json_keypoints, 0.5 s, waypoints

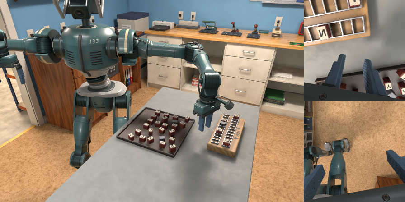R 270 -310 1076, 0 0 -100, 0 -100 0, 110. L 380 579 947, -1 1 -100, 69 -73 -1, 32. Base. Camera 1123 431 1488, -86 -8 -50, -9 100 -1
{"right": {"points": [270.5, -309.5, 1195.8, 270.5, -244.5, 1075.8, 270.5, -374.5, 1075.8]}, "left": {"points": [380.9, 578.0, 1066.9, 397.7, 560.1, 946.6, 362.0, 597.9, 947.3]}, "base": [0.0, 0.0, 0.000]}

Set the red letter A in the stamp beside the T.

{"right": {"points": [270.6, -309.6, 1195.7, 270.6, -244.6, 1075.7, 270.5, -374.6, 1075.7]}, "left": {"points": [421.3, 441.0, 1059.5, 419.0, 415.6, 939.4, 421.3, 467.5, 939.6]}, "base": [-0.2, 0.1, 0.000]}
